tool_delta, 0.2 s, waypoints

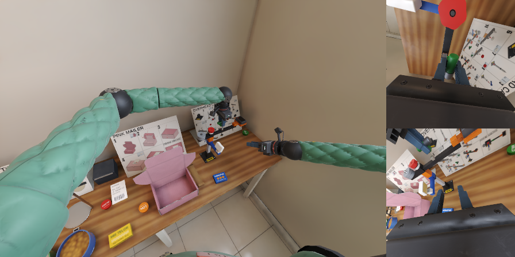R 325 613 513, -58 53 62, 82 37 44, 34. L 178 589 661, 10 99 6, -45 -1 89, 21. Base. Camera 864, 0 69 72, 100 0 0

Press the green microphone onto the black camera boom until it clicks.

R500498500500501499499 L501500499500500500479
